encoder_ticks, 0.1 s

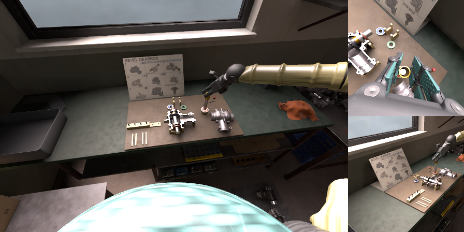R joints 111 56 56 111 83 38 22, 794 -226 187, 45 34 -82, 60 -80 0, 26. Torso joints 710. Base. Head -2 49. Camera 128 -3 736, 66 -2 -75, -3 -100 0
3310,2681,2688,3311,2987,2479,2299,26,710,0,0,2048,2028,2603

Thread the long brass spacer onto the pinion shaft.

3306,2681,2685,3311,2979,2475,2304,14,711,0,0,2048,2028,2603
